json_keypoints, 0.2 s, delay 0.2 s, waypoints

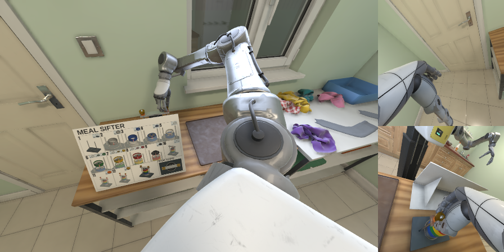R 558 -427 200, 0 0 -100, -35 94 0, 19, tips 16 32 134, 26 66 135, 6 69 135, -11 47 60. L 490 449 372, 0 0 -100, -100 0 0, 104, tips 9 10 133, 25 -112 135, 6 -113 135, -11 -113 131. Base. Head -51 45. Camera 105 -63 627, 44 -55 -71, -78 -62 0
{"right": {"points": [558.4, -427.4, 320.3, 565.1, -445.8, 200.3, 551.5, -409.2, 200.3], "thumb": [15.6, 32.4, 133.7], "index": [25.6, 66.2, 134.6], "middle": [5.8, 69.2, 135.3], "ring": [-10.8, 47.0, 60.0]}, "left": {"points": [490.6, 449.1, 491.5, 428.4, 448.9, 371.7, 552.1, 448.9, 371.3], "thumb": [8.8, 9.9, 133.1], "index": [24.9, -112.5, 134.8], "middle": [6.5, -112.6, 135.3], "ring": [-11.4, -113.3, 131.3]}, "base": [0.0, 0.0, 0.000], "head": [-0.898, 0.787]}

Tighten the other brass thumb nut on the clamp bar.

{"right": {"points": [558.2, -427.8, 320.5, 559.7, -440.0, 200.6, 557.1, -415.9, 200.5], "thumb": [15.6, 65.4, 119.8], "index": [23.1, 52.7, 129.6], "middle": [5.5, 51.0, 127.1], "ring": [-10.8, 47.1, 60.0]}, "left": {"points": [490.5, 448.7, 491.7, 428.5, 448.6, 371.8, 552.2, 448.6, 371.6]}, "base": [0.3, 0.4, 0.001], "head": [-0.895, 0.786]}
